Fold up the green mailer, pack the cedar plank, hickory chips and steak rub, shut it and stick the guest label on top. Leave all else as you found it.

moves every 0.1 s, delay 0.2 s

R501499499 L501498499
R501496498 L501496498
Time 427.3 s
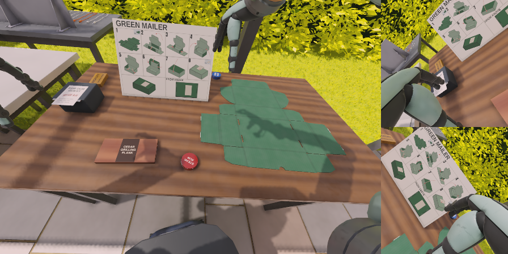C553 R523535331500600500479500598080t513490603i518589604m503590605e598509288 L424547296500600500521500402080t513510603i518411604m503410605e373528229 E487536

R501490497e499493499 L501490498e501490497
R501483497501500500500e499485497 L500483497501500500500e502480493
R501477496e499477494 L501477496e503474492
R501473496e497475494 L501474496e504473495
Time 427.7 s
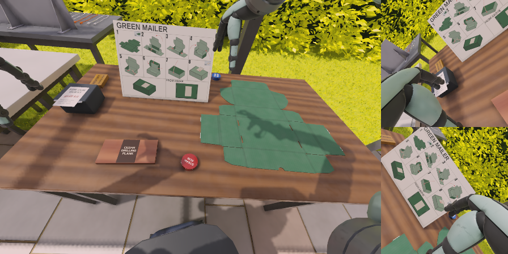C552 R523535332500600500479500598080t513490603i518589604m503590605e598510288 L424546297500600500521500402080t513510603i518411604m503410605e373528230 E487536

R500472499e496476495 L501472499e504474497
R500476501e497478495 L501476501e504477498
R500482501e498481496 L500481501e503481498
R500483499e499482496 L500482499e502482497
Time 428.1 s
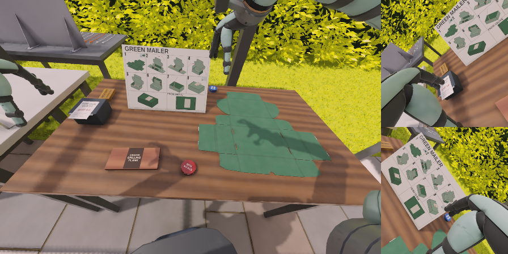C549 R521535339500600501478499598080t513490603i518589604m503590605e595511293 L422547303500600501522500402080t513510603i518411604m503410605e373528233 E487536

R501481498e499481496 L501482498e502481497
R501480498e499480496 L501480498e503479497
R501479499e498478496 L501479499e503478498
R500478500e497477496 L500478500e503478498
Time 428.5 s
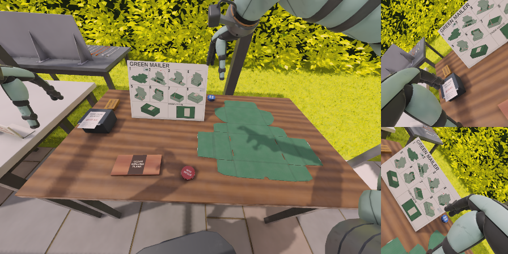C546 R520538344500600501478499598080t513490603i518589604m503590605e594513296 L421550308500600500522500402080t513510603i518411604m503410605e373530236 E487536

R500478501e497477495 L500477500e503477498
R500480500e498479496 L501480500e503479498
R500481500e498480497 L501481500e503480499
R501480500e498478496 L500479500e503478498
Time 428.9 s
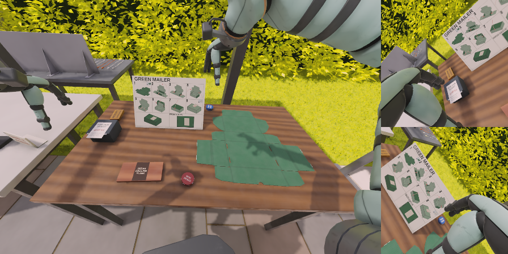C544 R518541351500600500478500598080t513490603i518589604m503590605e591514300 L419552314500600500522500402080t513510603i518411604m503410605e373531241 E487536

R501480500e498479496 L500480499e503478498
R500483500e497481498 L500483500e503480499
R500489500e498485499 L500488500500500500500e502484500
Re499492500 L500495500e502491500
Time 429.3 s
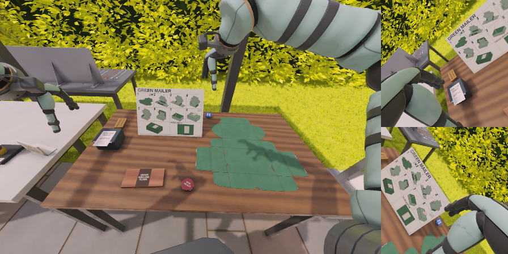C542 R517543356500600501478499598080t513490603i518589604m503590605e589515303 L418555320500600500522500403080t513510603i518411604m503410605e373532244 E487536

R501499500499500500500
hold
hold
R500497498
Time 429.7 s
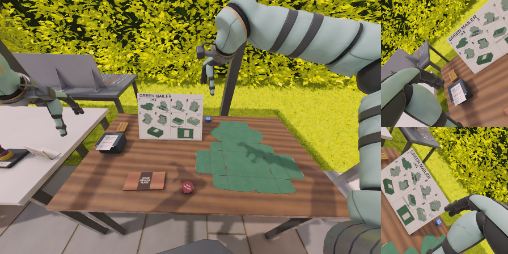C541 R516546358500600499478501598080t513490603i518589604m503590605e589515305 L417558322500600500522500403080t513510603i518411604m503410605e373531245 E487536

hold
B499496498
B497487493
B494475486
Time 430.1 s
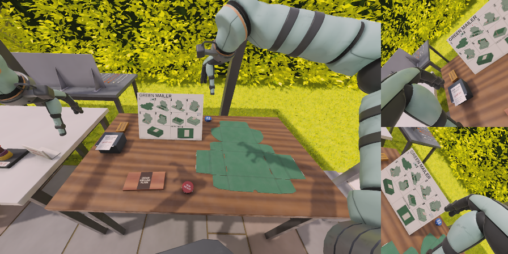C541 R516546358500600500478501598080t513490603i518589604m503590605e589515304 L417557322500600500522500403080t513510603i518411604m503410605e373531245 E487536

B491464481
B489455476
B487448472
B485443468
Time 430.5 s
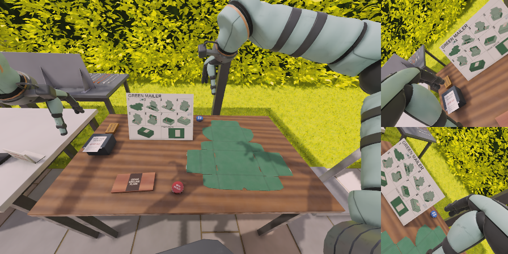C541 R518546358501600500478501598080t513490603i518589604m503590605e589515305 L419558322501600500522500403080t513510603i518411604m503410605e373531244 E487536

B484439466
B484437466
B484437466
L502498499 B484439467
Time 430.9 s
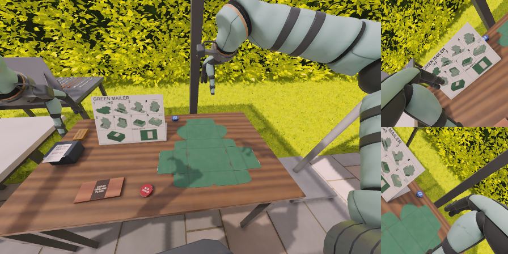C541 R516546358500600500478501598080t513490603i518589604m503590605e584515305 L417557321500600500522500402080t513510603i518411604m503410605e369531243 E487536

B485443469
B487450472
L497499498500500500500 B490458476
B492467482
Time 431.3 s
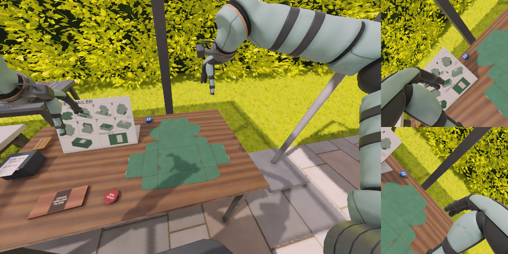C541 R516546358500600499478500598080t513490603i518589604m503590605e583515305 L417557322500600500522500403080t513510603i518411604m503410605e369531243 E487536

B495477488
B498488494
hold
hold
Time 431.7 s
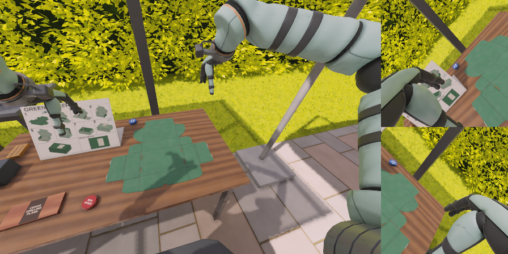C541 R515546358500600500478500598080t513490603i518589604m503590605e585515305 L416557322500600500522500403080t513510603i518411604m503410605e370531244 E487536

hold
hold
hold
hold
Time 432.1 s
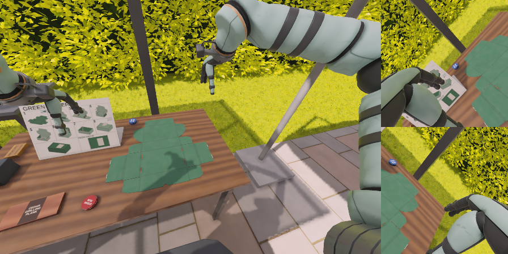C541 R516546358501600500478501598080t513490603i518589604m503590605e589515304 L417558322500600500522500403080t513510603i518411604m503410605e374531245 E487536

hold
hold
hold
hold
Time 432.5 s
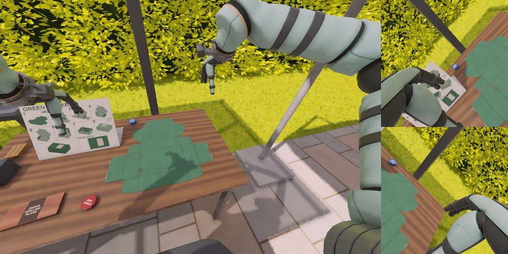C541 R516546358500600500478500598080t513490603i518589604m503590605e588515304 L417557322500600500522500403080t513510603i518411604m503410605e373531245 E487536

E509504
E529513
E549522
E553524
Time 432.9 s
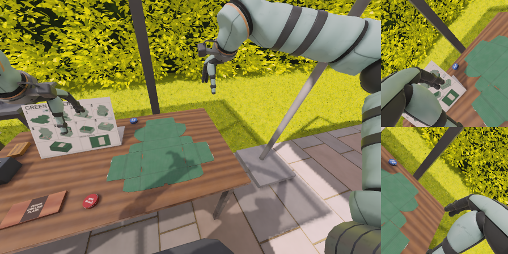C541 R519546358500600500480500598080t513490603i518589604m503590605e590515303 L419557323500600500520500402080t513510603i518411604m503410605e374531248 E488537

E538517
hold
hold
hold
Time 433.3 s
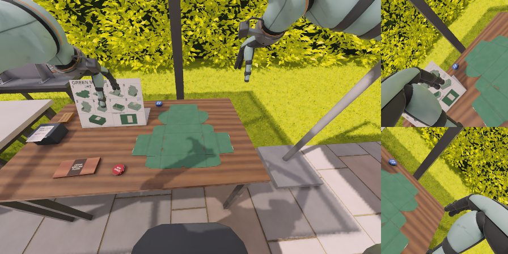C547 R544544353500600500499500600080t513490603i518589604m503590605e603513285 L439555338500600500501500400080t513510603i518411604m503410605e380529273 E499542

hold
hold
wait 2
R498500498500500502500
R492504497499500506500
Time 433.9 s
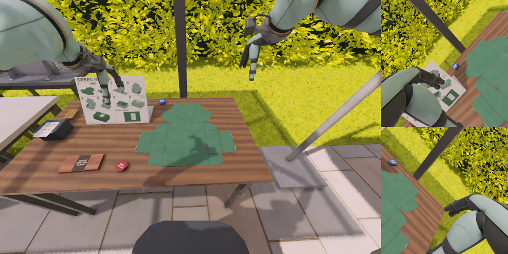C547 R545544352500600500501500600080t513490603i518589604m503590605e604513283 L441555339500600500500500400080t513510603i518411604m503410605e380529274 E500542

R484508496497500511500e499506505
R476512495494500517500e499508506
R467514492492501523500e500513508
R460514488489503529500e501517509
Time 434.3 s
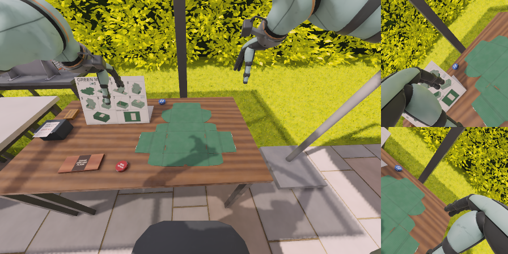C547 R540547351488599496500504600080t513490603i518589604m503590605e604515284 L441555339500600500500500400080t513510603i518411604m503410605e380529274 E500542

R454511484485505535500e502520509
R451506481479508541500e503524509
R451498480472511547500e504528509
R454488481465515551500e506531507
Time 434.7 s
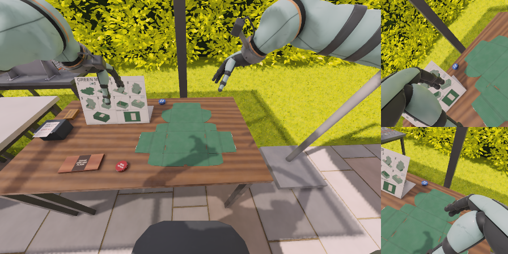C547 R520552345445581480500524597080t513490603i518589604m503590605e604521287 L441555339500600500500500400080t513510603i518411604m503410605e380529274 E500542

R462479486458518554500e506534506
R475473495450521556500e506538505
R490470507442522558500e507539502
R507476520435523559500e507544500
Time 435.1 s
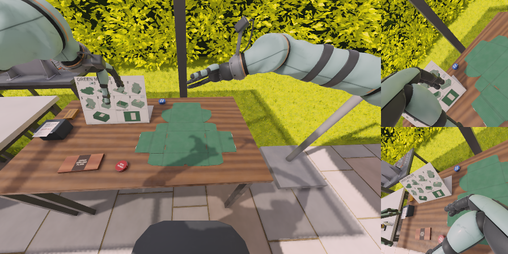C547 R500544339403504476485568572080t513490603i518589604m503590605e606533290 L441555339500600500500500400080t513510603i518411604m503410605e380529274 E500542

R524489533430524560500
R539508541427524561500
R551530542425525561500
R557552536426526560500e507544486
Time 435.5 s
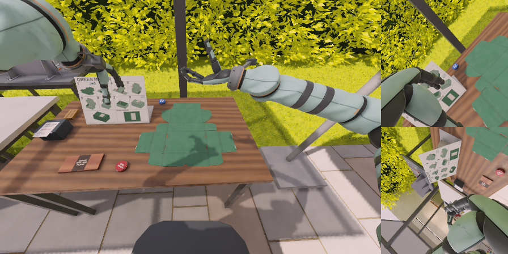C547 R506534352440435546430571508080t513490603i518589604m503590605e609550290 L441555339500600500500500400080t513510603i518411604m503410605e380529274 E500542

R557569523430528558500e505542484
R553576508436529552500e504539483
R546574495443529544500e503534483
R536565485449526536500e501529485
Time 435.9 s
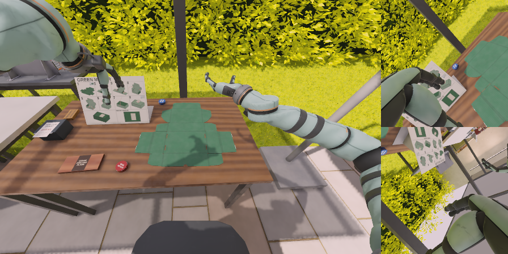C547 R532561368509501600401490509080t513490603i518589604m503590605e612568284 L441555339500600500500500400080t513510603i518411604m503410605e380529274 E500542

R527551478455521529500e500524487
R519538474461516523500e499521489
R513527472467511518500e498517490
R509518472471507515500e498514492
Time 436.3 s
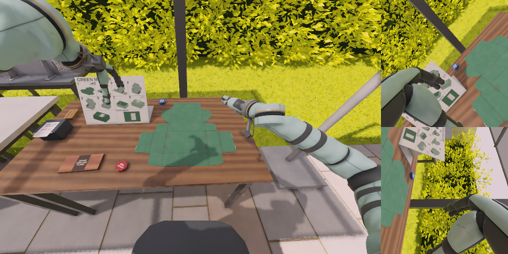C547 R547589360520574565425469558080t513490603i518589604m503590605e614581277 L441555339500600500500500400080t513510603i518411604m503410605e380529274 E500542

R506511474475503512500e498512493
R504506476479501510500e498510494
R502503478483500509500e498508495
R501501481487499507500e499507496
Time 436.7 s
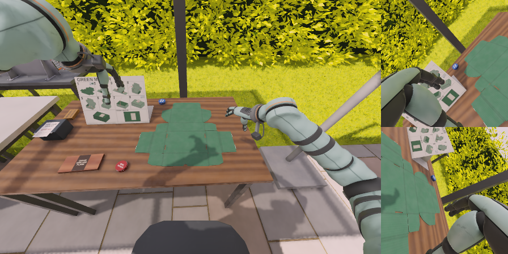C547 R550598348505596528436481575080t513490603i518589604m503590605e613587273 L441555339500600500500500400080t513510603i518411604m503410605e380529275 E500542

R501499485490498506500e499505497
R501498489493499504500e499503498
R501498493496499502500e499502499
hold
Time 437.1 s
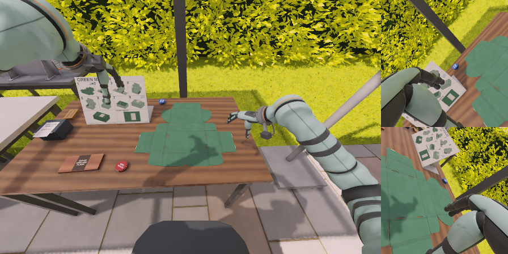C547 R550599340494599510437488576080t513490603i518589604m503590605e613590271 L441555339500600500500500400080t513510603i518411604m503410605e380529275 E500542

hold
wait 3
R500498498
R500497498
hold
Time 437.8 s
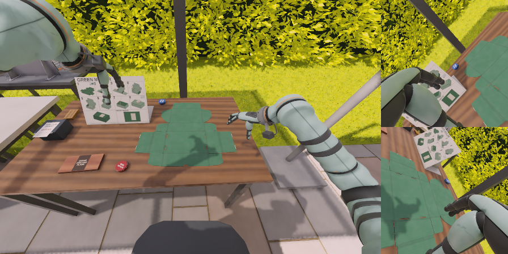C547 R550599339494599508436490576080t513490603i518589604m503590605e613591270 L441555339500600500500500400080t513510603i518411604m503410605e380529275 E500542

hold
hold
R499508510501502501500t500505501i500495501m500495500 L500517510502502500500t500495501i500505501m500505500
R498517522502504501500t500510501i500490501m500489500 L500536521503504500500t500490501i500510501m500511500
